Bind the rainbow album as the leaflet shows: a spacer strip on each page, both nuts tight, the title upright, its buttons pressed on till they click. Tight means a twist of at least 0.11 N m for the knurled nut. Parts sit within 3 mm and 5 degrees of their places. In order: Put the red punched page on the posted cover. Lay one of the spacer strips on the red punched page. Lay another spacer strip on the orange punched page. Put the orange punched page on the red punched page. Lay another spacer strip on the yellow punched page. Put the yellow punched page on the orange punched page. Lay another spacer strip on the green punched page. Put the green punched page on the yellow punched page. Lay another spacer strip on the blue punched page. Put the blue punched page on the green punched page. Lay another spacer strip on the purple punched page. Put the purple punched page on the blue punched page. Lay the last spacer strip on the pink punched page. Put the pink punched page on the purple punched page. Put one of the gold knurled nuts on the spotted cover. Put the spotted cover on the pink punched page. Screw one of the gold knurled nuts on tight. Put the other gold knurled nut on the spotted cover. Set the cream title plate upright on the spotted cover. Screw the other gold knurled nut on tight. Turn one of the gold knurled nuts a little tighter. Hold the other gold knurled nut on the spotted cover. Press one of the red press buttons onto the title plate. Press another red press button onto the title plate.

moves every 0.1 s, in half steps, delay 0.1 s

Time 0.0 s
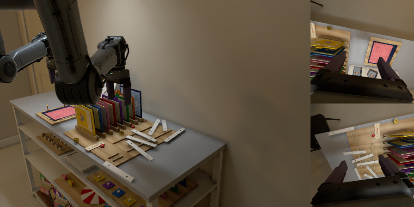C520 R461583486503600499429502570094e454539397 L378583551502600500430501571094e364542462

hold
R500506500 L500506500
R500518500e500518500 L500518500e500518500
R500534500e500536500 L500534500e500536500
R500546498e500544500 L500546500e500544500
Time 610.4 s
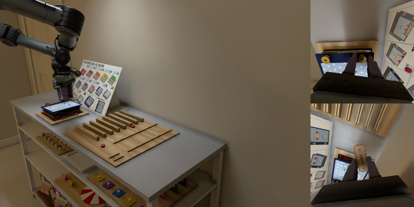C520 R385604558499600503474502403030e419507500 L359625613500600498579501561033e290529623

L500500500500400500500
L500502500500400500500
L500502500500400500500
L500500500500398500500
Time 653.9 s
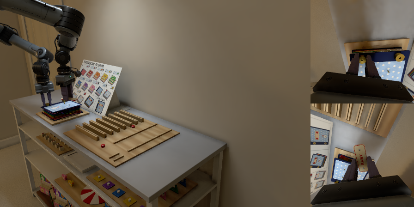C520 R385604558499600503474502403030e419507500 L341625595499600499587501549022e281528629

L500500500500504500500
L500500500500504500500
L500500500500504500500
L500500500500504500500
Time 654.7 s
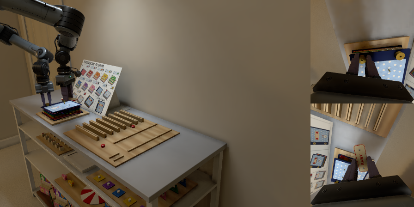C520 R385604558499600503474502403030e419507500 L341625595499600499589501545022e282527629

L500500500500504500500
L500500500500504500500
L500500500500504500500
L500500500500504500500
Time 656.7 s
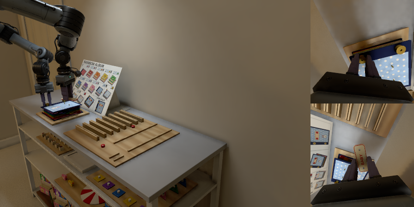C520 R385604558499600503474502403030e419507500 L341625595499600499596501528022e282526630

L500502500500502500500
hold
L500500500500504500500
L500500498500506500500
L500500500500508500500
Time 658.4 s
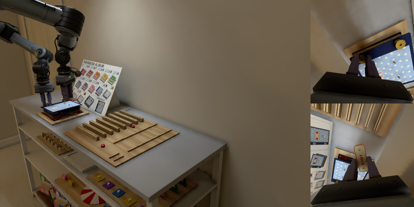C520 R385604558499600503474502403030e419507500 L341625595499600500599501512022e283525630

L500500500500510500500
L500500500500510500500
L500500498500510500500
L500500498500510500500
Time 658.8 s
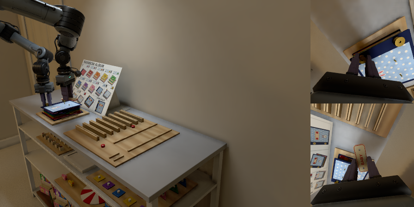C520 R385604558499600503474502403030e419507500 L341625595499600500600501505022e284524631

L500500498500510500500
L500500498500510500500
L500500498500512500500
L500500498500510500500
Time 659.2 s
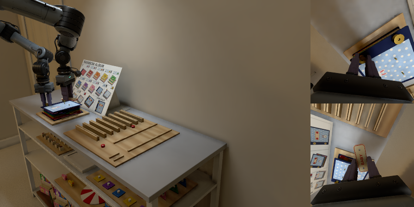C520 R385604558499600503474502403030e419507500 L341625595499600500600501498022e284524631

L500500498500510500500
L500500498500510500500
L500500498498510500500
L500500498498510500500
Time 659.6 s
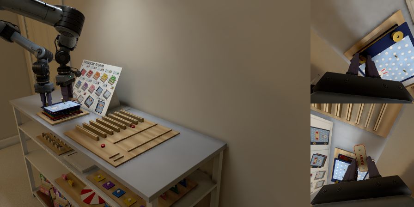C520 R385604558499600503474502403030e419507500 L341625595499600500600501492022e285523631

L500500500500510500500
L500500500500510500500
hold
L500500500500504500500
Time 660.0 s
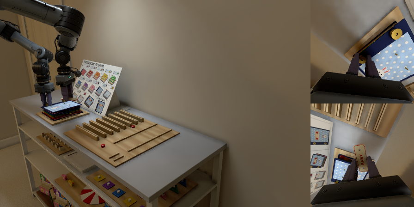C520 R385604558499600503474502403030e419507500 L341625594499600500599501486022e285523631

L500500500500506500500
hold
L500500500500504500500
L500500500500504500500
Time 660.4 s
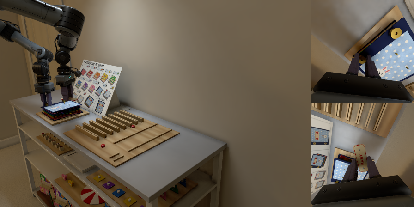C520 R385604558499600503474502403030e419507500 L341625594499600500599501484022e285523631

L500500500500504500500
L500500500500504500500
L500500500500506500500
hold
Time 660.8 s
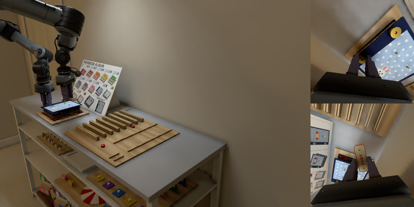C520 R385604558499600503474502403030e419507500 L341625594499600500598501481022e285523631

L500500500500504500500
L500500500500504500500
L500500500500506500500
L500500500500500500500
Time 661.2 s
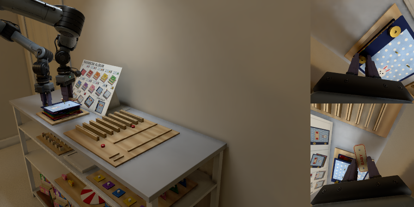C520 R385604558499600503474502403030e419507500 L341625594499600500598501479022e285522631

hold
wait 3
L500500500500502500500
L500500500500504500500
L500500500500508500500
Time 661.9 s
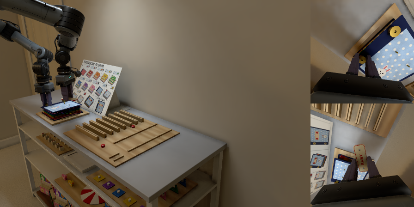C520 R385604558499600503474502403030e419507500 L341625594499600500598501479022e285522631

L500500500500508500500
L500500500500506500500
hold
hold
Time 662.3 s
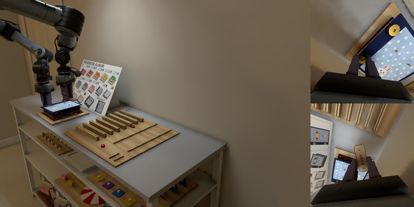C520 R385604558499600503474502403030e419507500 L341625594499600500597501476022e285522632

L500500500500502500518
hold
hold
hold
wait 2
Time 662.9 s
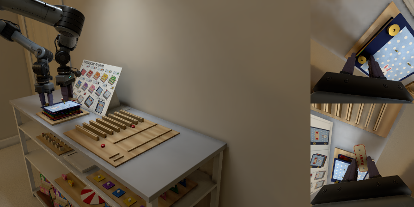C520 R385604558499600503474502403030e419507500 L341625594499600500597501475040e285522632

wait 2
L500492500
L500484502
L504480506500496500500
L509482509500492500500
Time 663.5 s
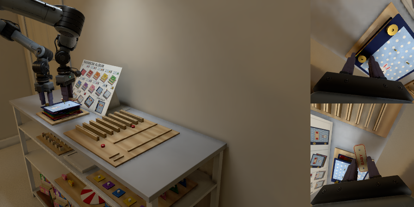C520 R385604558499600503474502403030e419507500 L342623595499600500597501475040e285521632

L517486517500486500500
L526490526500480500500
L535494533500476500500
L539496539500472500500
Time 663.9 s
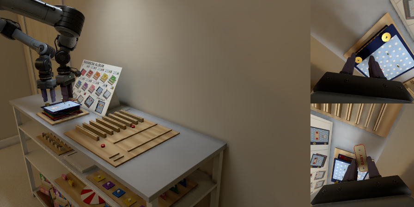C520 R385604558499600503474502403030e419507500 L346620599499600500599501488040e287520632

L541498539500470500500
L539500539500470500500
L535504535500472500500
L533506529500476500503
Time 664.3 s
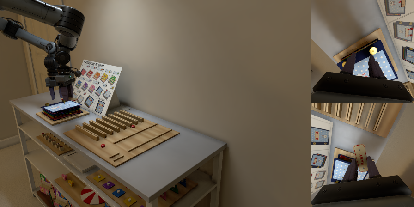C520 R385604558499600503474502403030e419507500 L355620608499600499599501510040e292520630

L524510522500482500500
L515514513500490498500
L507516507
L502516504502498500503
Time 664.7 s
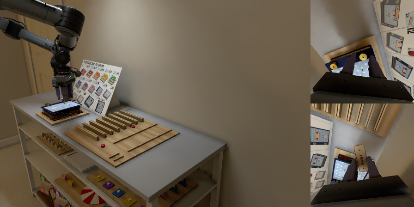C520 R385604558499600503474502403030e419507500 L359623613499600499598501522043e294520628

L502512502502498500495
L500508500500500500500
hold
hold
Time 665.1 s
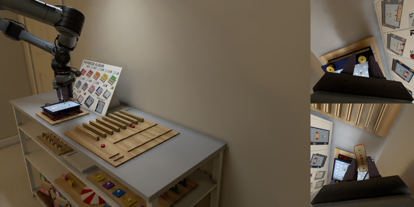C520 R385604558499600503474502403030e419507500 L359625613499600499597501523038e295521627

hold
L502500500500500500496
L502500498
L502498498500500500496
